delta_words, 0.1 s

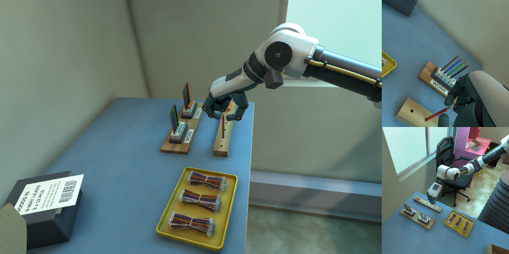R 47 339 493, -9 99 7, -97 -11 24, 5, tips 17 32 107, 18 61 108, 6 44 74, -10 40 66, -21 39 59. Camera 415, -6 58 81, 100 10 0

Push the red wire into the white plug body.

R left 1 close 5t501505500i501495500m500500500r500500500l500500500
